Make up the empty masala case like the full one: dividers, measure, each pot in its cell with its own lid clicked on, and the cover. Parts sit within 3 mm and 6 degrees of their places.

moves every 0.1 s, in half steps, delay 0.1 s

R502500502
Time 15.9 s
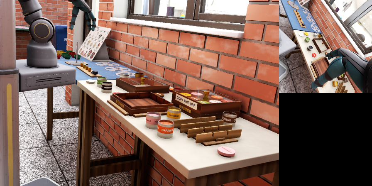C514 R446517543500600500562500579081t513490603i518589604m503590605e372465568

R502504502
R502512502e500512500
R502526502e500528500
R502542502e500544500
R500556502e500554500
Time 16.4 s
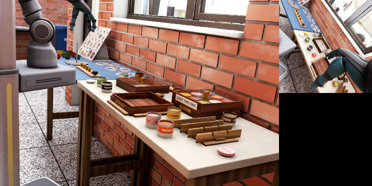C514 R447518543500600500562500579081t513490603i518589604m503590605e372467568

R500566502e500558500
R500568500e500558500
R502564500e500558498
R502560502e500556500
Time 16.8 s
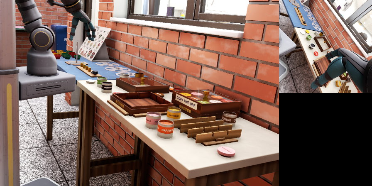C514 R446528543500600500562500579081t513490603i518589604m503590605e372475568

R502554502e500556500
R502554502e500556500
R502554502e500556500
R502556502e500556500
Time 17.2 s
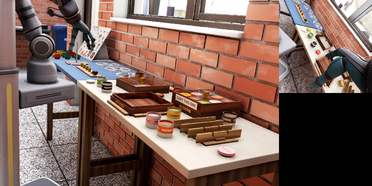C514 R446537542500600500562500579081t513490603i518589604m503590605e372484568

R502554502e500556500
R500554502e500556500
R500554502e500556500
R500554502e500556500
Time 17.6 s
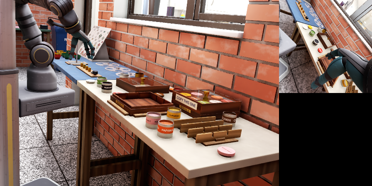C514 R447546542500600500562500579081t513490603i518589604m503590605e372493568

R502552502e500556500
R502546502e500556500
R502534502e500546500
hold
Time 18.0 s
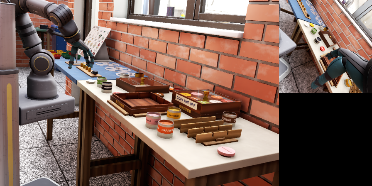C514 R446555543500600500562500579081t513490603i518589604m503590605e372502568

hold
hold
hold
B500499499
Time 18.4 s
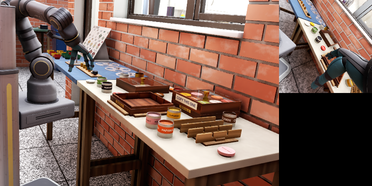C514 R447557543500600500562500579081t513490603i518589604m503590605e372506568

B498493495
B494483488
B490472479
B486462471
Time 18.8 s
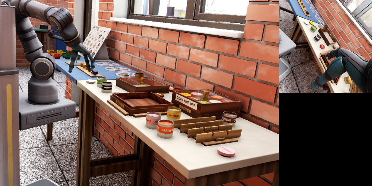C514 R448557538500600500563500577081t513490603i518589604m503590605e374506566

B483453464
B480446459
B478441455
B476437452
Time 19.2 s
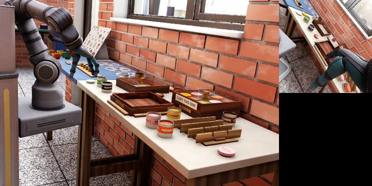C514 R456557509500600500572500569081t513490603i518589604m503590605e386506545

B475434450
B475434449
B476436451
B478439454
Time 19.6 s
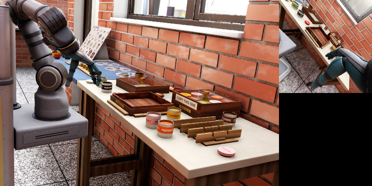C514 R461557479500600501581500559081t513490603i518589604m503590605e395506527

B480445458
B482452463
B486461470
B490470478
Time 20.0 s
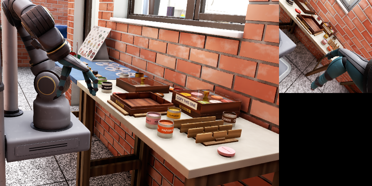C514 R461557450500600501587500550081t513490603i518589604m503590605e402506505

B494481486
hold
hold
hold
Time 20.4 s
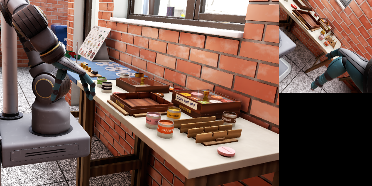C514 R461557442500600501589500547081t513490603i518589604m503590605e404506497

R512500503500504500500t500505501i500495501m500494500 B500499500
R528500507500510500500t500511501i500489501m500489500
R555500516500520500500t500511501i500488501m500488500
R580498527500530500500t500512500i500489500m500488500
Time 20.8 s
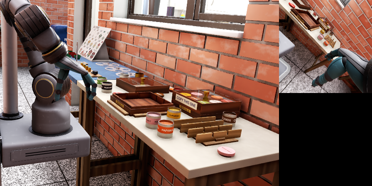C514 R465557443500600500590500543067t513499605i518578606m503580605e404505497

R604498535500538500500t500511500i500489500m500488500
R616498538500544500500t500512500i500490500m500488500
R624500542500548500500t500512500i500489500m500488500
R628500544500550497500t500511500i500488500m500488500
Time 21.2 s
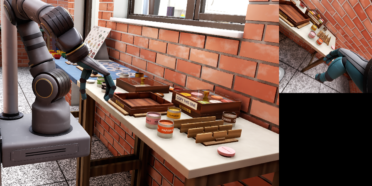C514 R481557449499600500598501522040t513513605i518566606m503565605e407504499

R629500546500550497500t500510500m500492500
R630500547500550497500t500505500i500493500m500495500
R629500549499550498500t500504500m500496500
R629500549499550498500t500503499i500496499m500498499
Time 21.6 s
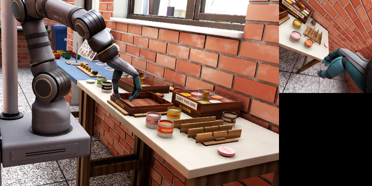C514 R499557455499600501600501498023t513521605i518556606m503557605e411503501

R628500551500550497500t501512497i500492498m500495499
R628500554500550497500t500502500i500499500m500499500
R628500554500550497500t501506499i500496499m500498500
R628500557499548496500t500496501i500504500m500502500
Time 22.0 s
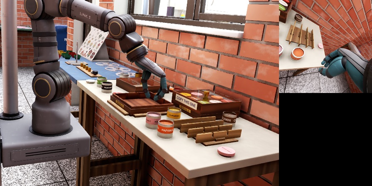C514 R518557462499600500596501471012t513527604i518551605m503553605e422500501

R626502558499548496500i500504501
R626506561500550497500i500504501
R624508562500550497500
R622514563499550498500
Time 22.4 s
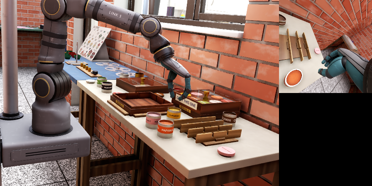C514 R538557471499600501584501447017t513525604i518554605m503555605e436499499

R620518563498550497500
R616526565498550497500
R612540563500550497500
R602554559500548497500
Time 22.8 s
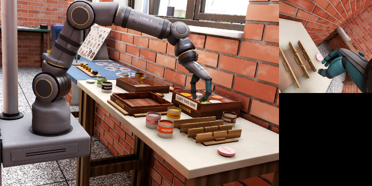C514 R556560481499600500567501426018t513524604i518554605m503555605e456504495

R580568547499542498500
R558574534499534498500
R534564519499522498500
R517546510
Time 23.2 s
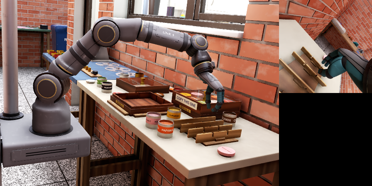C514 R569571489499600500549500413018t513524604i518554605m503555605e475516498

R505526504
hold
hold
hold
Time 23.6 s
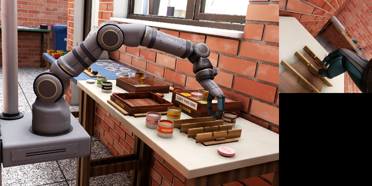C514 R570575489500600500546500411018t513524604i518554605m503555605e479519500

hold
R501516494
R501536492
R501552492
R499558496
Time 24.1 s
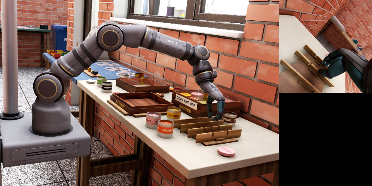C514 R570578489500600500546500411018t513524604i518554605m503555605e479519500

R499556498
R500552500e511510494
R500536500
hold
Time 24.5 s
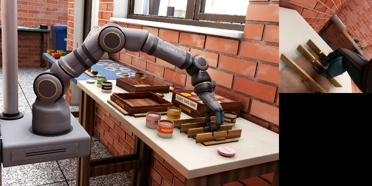C514 R570588488500600500546500411018t513524604i518554605m503555605e481521499

hold
hold
hold
Rt500502500i500497500m500498500
Rt500504500i500495500m500496500
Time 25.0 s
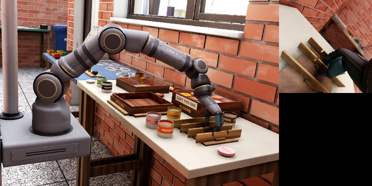C514 R570589488500600500546500411018t513524604i518554605m503555605e481521499

Rt500504500i500495500
Rt500504500i500494500m500496500
Rt500504500i500494500m500496500
Rt499504500i500494500m500496500
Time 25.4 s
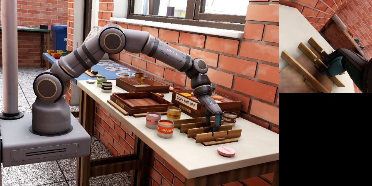C514 R570589488500600500546500411008t513529604i518548606m503550605e481521499

Rt499504500i500495499m500496500
Rt500499500i500499499m500496500
Rm500496500
Rt500502499i500498499m500499500
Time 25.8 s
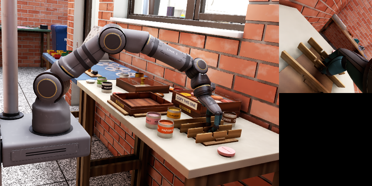C514 R570589488500600500546500411004t513529605i518545605m503545605e481521499

Rt500508498i499495499
Rt501512497i499493498m500499499
Rt501513496i499491497m500497498
hold
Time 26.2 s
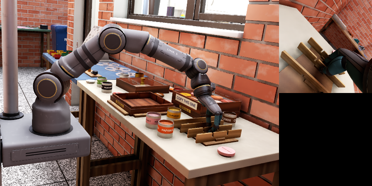C514 R570589488500600500546500411001t513532604i518545606m503546605e481521499

hold
Rt502511496i500493497
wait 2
Rt501511496
hold
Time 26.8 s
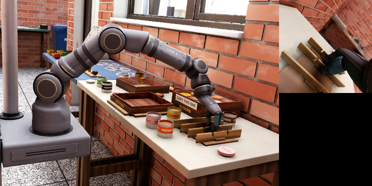C514 R570589488500600500546500411001t513532604i519545606m503546605e481521499

Ri499494498
hold
hold
hold
R500488500
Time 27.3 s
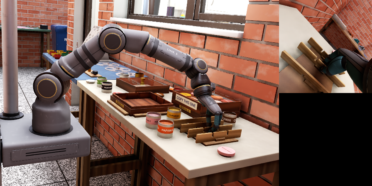C514 R570589488500600500546500411001t513532604i518545606m503546605e481521499

R500474500
R502450499
R498432501500498500500
R488418514500484500500
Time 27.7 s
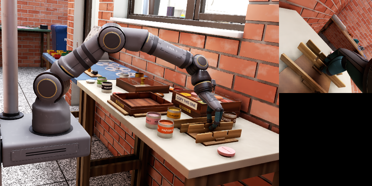C514 R570583488500600500546500411001t513533604i518546606m503546605e480520499

R477416532500470500500
R462428553500458500500
R452446569500450500500
R444462579500448500500
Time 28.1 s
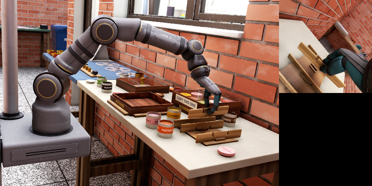C514 R567572494501600500559500419001t513533604i518546606m503546605e474514499

R440474583500448500500
R439482586500448500500
R438488587500448500500
R438492587501446502500
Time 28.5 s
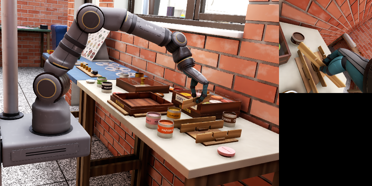C514 R557568507501600500580499440001t513533604i518546606m503546605e461506500

R438494587501446502500
R438496587501448502500
R438498587500448500500
R438498587500448500500
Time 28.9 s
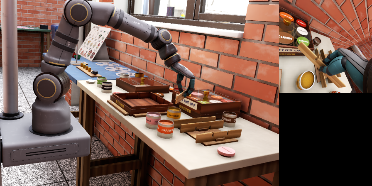C514 R546567522501600501595499469001t513533604i518546606m503546605e448501501

R438500587500448500500
R438502587501448502500
R439504588501448502500
R439506588500446500500
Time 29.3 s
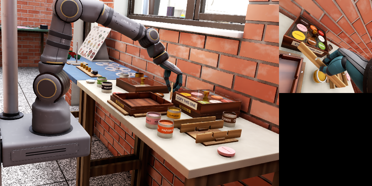C514 R537567534501600501600499493001t513533604i518546606m503546605e442500502

R439508586500446500500
R439510586500446500500
R439514586501448502500
R442520583501450502500
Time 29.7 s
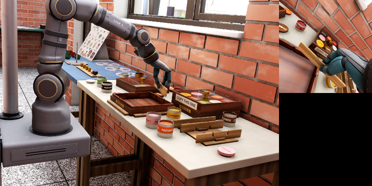C514 R527568548501600500597499523001t513533604i518546606m503546605e437499503

R446530575501454502500
R460538557501466502500
R473542538501478502500
R487538520
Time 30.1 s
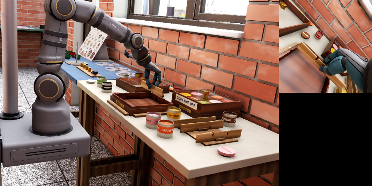C514 R519573560500600501589500545001t513533604i518546606m503546605e436499503

R494528509
R500516503
hold
hold
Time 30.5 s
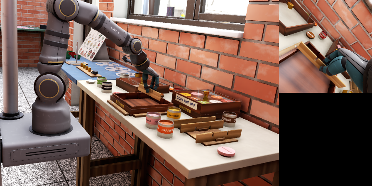C514 R518577561500600501588500547001t513533604i518546606m503546605e438500504

hold
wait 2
R502502499501500494500
R500504497503500490500
R498506497503500488500
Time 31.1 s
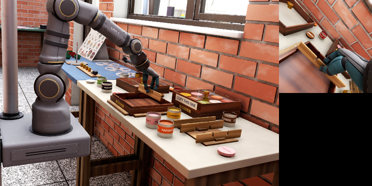C514 R518578561501600501588499547001t513533604i518546606m503546605e438500504

R498508497505500486500
R499508498
R502508499501498494500
R502510499
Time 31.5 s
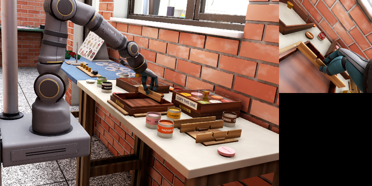C514 R518579561507600503588492547001t513533604i518546606m503546605e436499504

R502510499499500498500
R503508500
R504506502
R507504502
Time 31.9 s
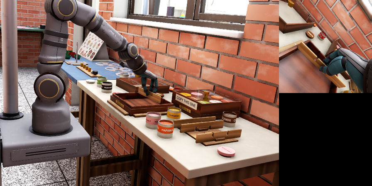C514 R518580561508600503587491548001t513533604i518546606m503546605e436499504

R507504502
R504504502
R502504503
R500506503503500500500
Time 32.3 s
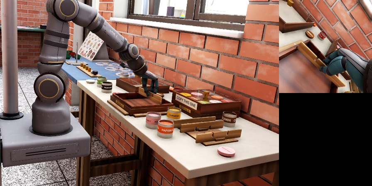C514 R519581561508600503588491548001t513533604i518546606m503546605e438500504

R498506501504500502500
hold
R498504497504500502500
R498504497
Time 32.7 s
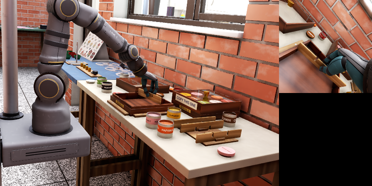C514 R518582562508600505588491547001t513533604i518546606m503546605e438500504

R498504497
R500504497502500503500
R503506498
hold
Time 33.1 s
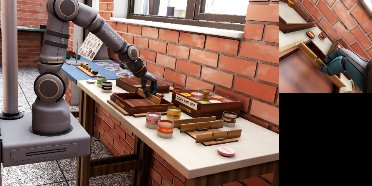C514 R518583561507600506588491547001t513533604i518546606m503546605e438500504

hold
hold
hold
R502508499502500499500
R502516499
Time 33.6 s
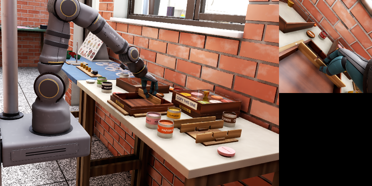C514 R518583561506600506588492547001t513533604i518546606m503546605e439500504

R502524499
R502524499502500499500
R502524499
R502520499
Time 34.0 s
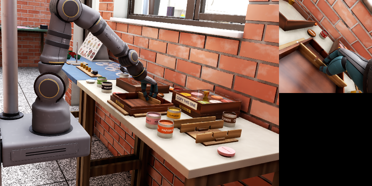C514 R518587561507600507588491547001t513533604i518546606m503546605e440500504

R500514500
hold
hold
hold
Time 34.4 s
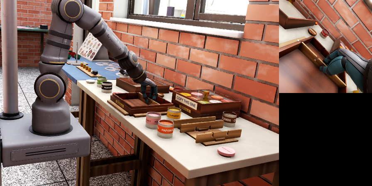C514 R518589561507599507588490547000t513533604i518546606m503546605e442500504

hold
Rt501508498i499495499m500497499
R502500499t500503499i500498499m500499499
Rt500499500i500500499m500501500
R502498499t500499500i500501500m500501500
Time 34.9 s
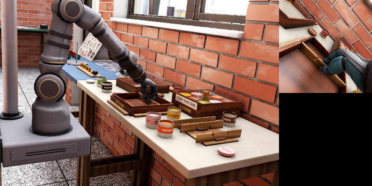C514 R518589561507599507588490547002t513532604i518546606m503546605e442500504

R502488499t500498500i500502500m500502500
R502472499t500498500i500503500m500503500
R503450498500502500500t500494500i500507499m500506500
R505432494500506500500t500494500i500507499m500506500
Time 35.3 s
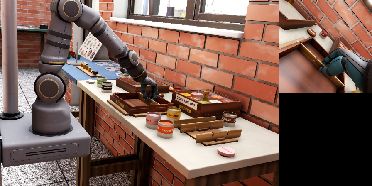C514 R518586561507599507588490547007t513530604i519549606m503549605e441500504

R516430475501518502500
R532440453500530503500i499502500
R547456432500542503500
R559470418497548502500
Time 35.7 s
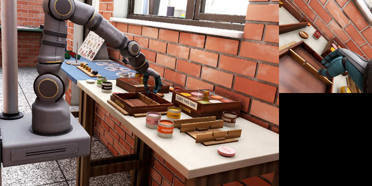C514 R522575555507600506593491535018t513524604i518555605m503554605e434499503

R561478412498550501500
R564486409497552502500
R563488408498552501500
R563492408498552504500
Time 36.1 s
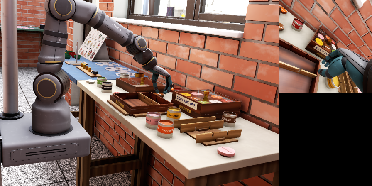C514 R531573543507600504599493512018t513524604i518555605m503554605e436499503

R563494408500550503500
R564496409500550503500
R564496409498550501500e553510480
R565498406498550501500
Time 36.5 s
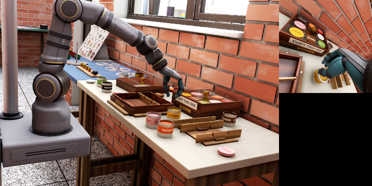C514 R541572529506600502599495484018t513524604i518555605m503554605e442500502

R565498406500550503500
R563498408500550503500
R564500409500550503500
R564502409500552503500
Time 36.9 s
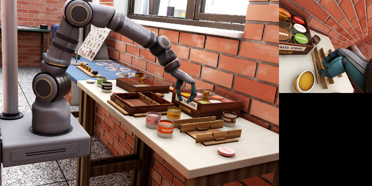C514 R552572512504600500589497455018t513524604i518555605m503554605e454503498

R564502409500552503500
R563504408500552503500
R563504408500550503500
R563506408501550502500
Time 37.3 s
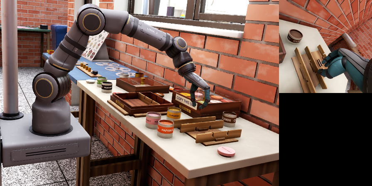C514 R562572498502600499573498431018t513524604i518555605m503554605e466509495

R562510409501550502500
R560512413501548502500
R553518420500540500500
R545524434500530500500
